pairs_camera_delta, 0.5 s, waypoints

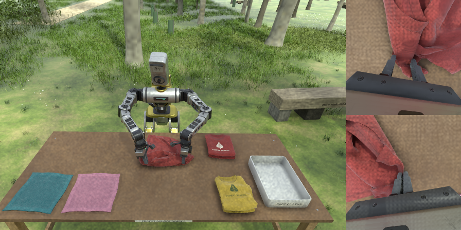R -171 300 1377, 19 86 48, -16 51 -85, 3. L 73 298 1438, -6 83 55, 16 -54 83, 40. Base. Camera 1803, 2 -84 -54

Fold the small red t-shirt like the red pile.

R: position x=+0 y=-1 z=+0 rotation rx=+0.0 ry=+0.1 rz=+0.1 grip=-3 | L: position x=+30 y=-55 z=-34 rotation rx=+0.2 ry=-6.6 rz=-1.4 | base forward=+0 left=+0 turn_left=+0.0
